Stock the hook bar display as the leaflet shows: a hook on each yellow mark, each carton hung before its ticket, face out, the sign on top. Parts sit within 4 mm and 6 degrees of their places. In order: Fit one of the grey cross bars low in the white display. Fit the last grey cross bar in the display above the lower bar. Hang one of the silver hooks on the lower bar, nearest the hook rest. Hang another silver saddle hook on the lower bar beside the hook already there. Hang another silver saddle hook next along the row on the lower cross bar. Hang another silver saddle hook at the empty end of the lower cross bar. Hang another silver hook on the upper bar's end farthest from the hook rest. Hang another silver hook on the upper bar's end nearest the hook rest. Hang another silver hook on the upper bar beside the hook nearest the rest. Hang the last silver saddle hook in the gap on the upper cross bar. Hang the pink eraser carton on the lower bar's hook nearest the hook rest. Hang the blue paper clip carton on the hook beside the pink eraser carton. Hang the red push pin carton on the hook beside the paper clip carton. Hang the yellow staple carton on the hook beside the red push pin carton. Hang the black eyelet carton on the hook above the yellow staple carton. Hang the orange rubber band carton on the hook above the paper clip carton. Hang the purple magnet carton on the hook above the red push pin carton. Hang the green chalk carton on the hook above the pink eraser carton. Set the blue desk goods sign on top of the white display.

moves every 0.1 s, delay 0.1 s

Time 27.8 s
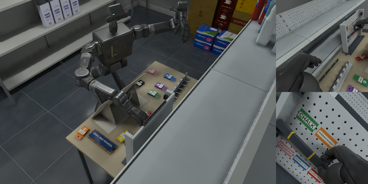C544 R509763452525595480582468453003t519550620i523570626m504566624r491533567l481534561e411724515 L573707604474594480459508591096t515512623i521394624m504394625r487393622l472396602e577725685

R502499498500496499500
R502499498500496499500
R501499497500496500500
R500498497499496500500
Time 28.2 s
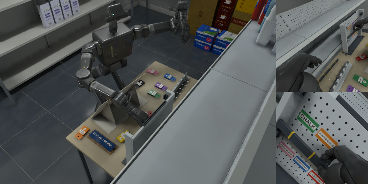C544 R510763450526595481584468457003t519550620i523570626m504566624r491533567l481534561e413726515 L573707604474594480459508591096t515512623i521394624m504394625r487393622l472396602e577725685

hold
R499499500
hold
hold
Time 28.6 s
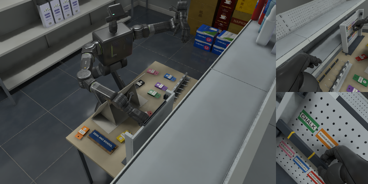C544 R510763450527594481586468460003t519550620i523570626m504567624r491533567l481534561e414727515 L573707604474594480459508591096t515512623i521394624m504394625r487393622l472396602e577725685

hold
hold
R498498500
hold
hold
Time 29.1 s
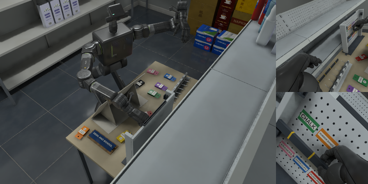C544 R510763450527594481586468460003t519550620i523570626m504567624r491533567l481534561e414727515 L573707604474594480459508591096t515512623i521394624m504394625r487393622l472396602e577725685

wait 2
R499501501
R499503501501500500500
R499505501
R500503500
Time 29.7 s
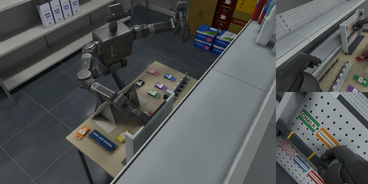C544 R510764450527595482586468460003t519550620i523570626m504567624r491533567l481534561e415728515 L573707604474594480459508591096t515512623i521394624m504394625r487393622l472396602e577725685

R502502499
R503502498
R503503498
R502505499
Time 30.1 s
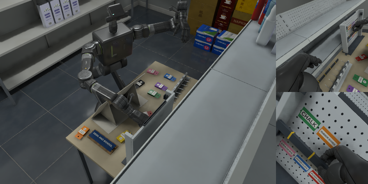C544 R511765449527595482586468460003t519551619i523570626m504567624r491533567l481534561e416728515 L573707604474594480459508591096t515512623i521394624m504394625r487393622l472396602e577725685

R500504500
R498504501
R498504501
R498504501
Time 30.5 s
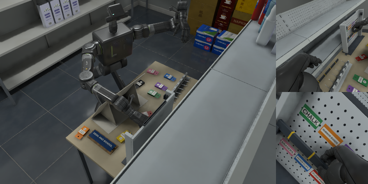C544 R511768449527595482586468460003t519550620i523570626m504566624r491533567l481534561e417730515 L573707604474594480459508591096t515512623i521394624m504394625r487393622l472396602e577725685

R498504501
R499505501
R499505501e501499500
R499504501e501498500
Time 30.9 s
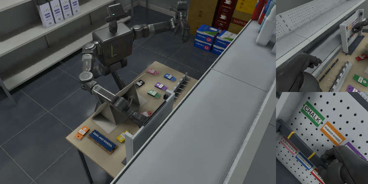C544 R511770449527595482586468459003t519550620i523570626m504566624r491533567l481534561e417731515 L573707604474594480459508591096t515512623i521394624m504394625r487393622l472396602e577725685

Re501499500
hold
hold
hold
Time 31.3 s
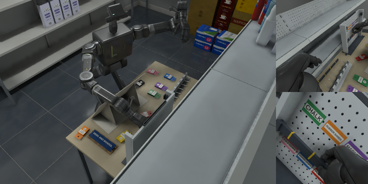C544 R511772449527595482586468460003t519550619i523570626m504566624r491533567l481534561e417731515 L573707604474594480459508591096t515512623i521394624m504394625r487393622l472396602e577725685

Rt496484506i501511501m500508500
Rt494474507i500511500m500507498
Rt492467507i500511500
Rt497486502i500509499m501507498
Rt502506499i500503500m500510500
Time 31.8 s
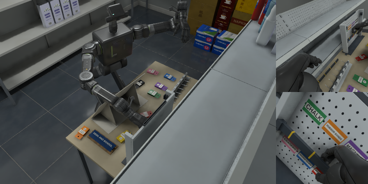C544 R511772449527595482586468459032t513528626i523580626m504571623r491533567l481534561e417731515 L573707604474594480459508591096t515512623i521394624m504394625r487393622l472396602e577725685

Rt504515498i501500500m500512502
Rt503513498i500498500m499513503
Rm498511502
Ri500499500m497509502
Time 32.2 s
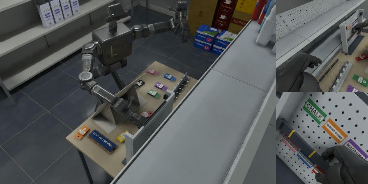C544 R510772449527595482586468459029t515535625i524583626m504577624r491533567l481534561e416731515 L573707604474594480459508591096t515512623i521394624m504394625r487393622l472396602e577725685

R502496500m496505501
Rm497501500
Rm498498499
R501497498500501501500m500496497
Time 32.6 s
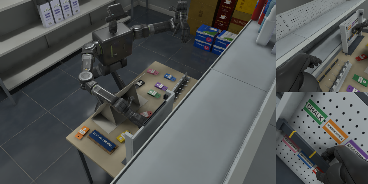C544 R511772449527595482586468460026t516538624i524582626m502578626r491533567l481534561e416731515 L573707604474594480459508591096t515512623i521394624m504394625r487393622l472396602e577725685

Rm502497497
Rm503500497
Rm503505500
R501498500m503509502
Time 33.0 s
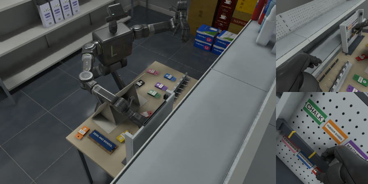C544 R511772449526595481586468459023t516538624i524582626m504571622r491533567l481534561e417731515 L573707604474594480459508591096t515512623i521394624m504394625r487393622l472396602e577725685

Rm501512503 Li501500500r500508501l500501501
Rm499512503 Li502500500m501500500r500538496l502520507
Rm496511502 Li502500500m502500500r502563471l505552498
Rm495508501 Lr502554450l507563471
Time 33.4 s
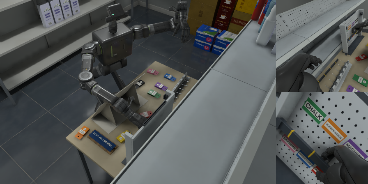C544 R510772449526595482585468459026t516538624i524582626m505577625r491533567l481534561e416731515 L573707604474594480459508591096t515512623i522395624m504394625r487406623l472401605e577725685

Rm495504499 Lr502527451l505542452
R502497499500500500500m496501498 Lr501505472
Rm497500497 Ll500500482
Rm499501498 Ll500499496
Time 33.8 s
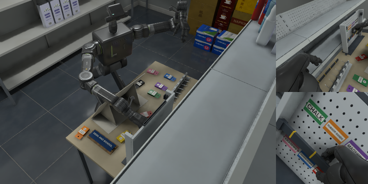C544 R511772450526595481586468460026t516538624i524582626m502577625r491533567l481534561e416731515 L573707604474594480459508591096t515512623i523394624m506394625r490460569l478462565e577725685

R500492497 L501505495501499500500t500495501i501509501m500506500r500500499l501499498
R500482497 L503516487501498499500t500489501i501514501m500511500
R494476503 L506528478502496498500t500489501i500514500m500512500
R483477513 L508536472503494497500t500487500i500511500m500512500
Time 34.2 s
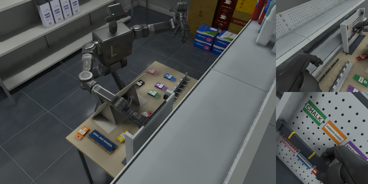C544 R511770449527595481586468460024t516538624i524582626m502573623r491533567l481534561e416730515 L574710602475595480458508591091t515507624i524403626m506399625r490460567l479461560e577726684

R471481525501498501500 L510541469504493497500t500488500i500512500m500512500
R462480532501494502500t500501500i498501500 L508542468504493497500t500487500i500513500m500512500
R459476536502489502500e452490505 L508542468504493497500t500487500i500512500m500512500
R460473537502486503500t499501500i498501500e456490508 L509542467503493496500t500489500i500512500m500512500
